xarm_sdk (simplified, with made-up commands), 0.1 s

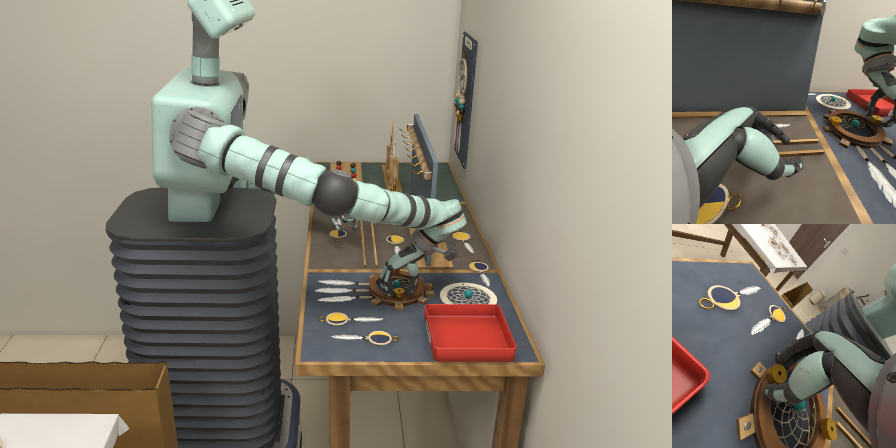R 486 -243 37, 0 -1 -100, -100 -5 0, 31, tips 12 18 105, 20 61 106, 5 61 106. L 369 15 75, 18 -72 -67, -97 -24 0, 15, tips 13 -20 104, 13 -58 105, 5 -36 62. Base. Camera 345 -1509 798, 0 91 -42, 100 0 0
right.set_servo_cartesian([486.3, -243.0, 37.1, -179.8, -0.4, -86.9])
right.set_gripper_position(323)
right.move_thumb(11.9, 17.7, 104.6)
right.move_index(20.1, 61.0, 105.8)
right.move_middle(5.5, 60.9, 105.8)
left.set_servo_cartesian([368.6, 15.1, 75.0, -179.7, -48.1, -76.2])
left.set_gripper_position(157)
left.move_thumb(12.8, -19.7, 104.3)
left.move_index(13.1, -58.3, 105.0)
left.move_middle(4.7, -36.2, 62.0)
base.move(0.0, 0.0, 0.0)

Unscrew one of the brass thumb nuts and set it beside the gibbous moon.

right.set_servo_cartesian([486.4, -244.0, 36.4, -179.9, 0.1, -113.4])
right.set_gripper_position(324)
right.move_thumb(12.1, 17.8, 104.6)
right.move_index(20.1, 61.2, 105.8)
right.move_middle(5.4, 61.0, 105.8)
left.set_servo_cartesian([368.8, 15.2, 74.9, -179.6, -48.2, -76.2])
left.set_gripper_position(160)
left.move_thumb(12.9, -19.5, 104.4)
left.move_index(12.9, -58.5, 105.0)
left.move_middle(4.6, -36.2, 62.1)
base.move(0.1, -0.1, 0.0)
